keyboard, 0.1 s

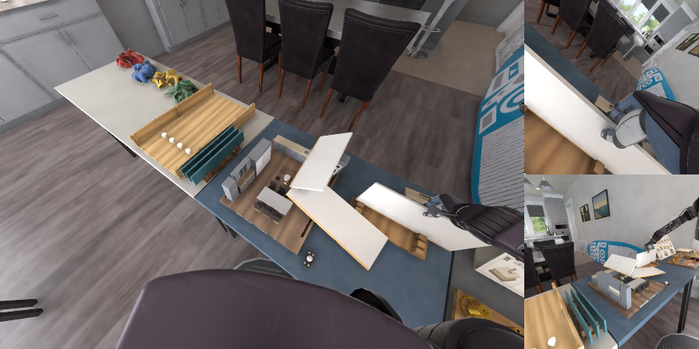R 514 524 192, 2 100 4, 57 -5 82, 3, tips 13 31 104, 20 46 105, 6 46 105, -9 36 47, -18 35 43. Base. Head 10 58. Camera 673, 0 85 53, 100 0 0

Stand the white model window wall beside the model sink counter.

> d4 s3 x3 thumb 0 -1 1
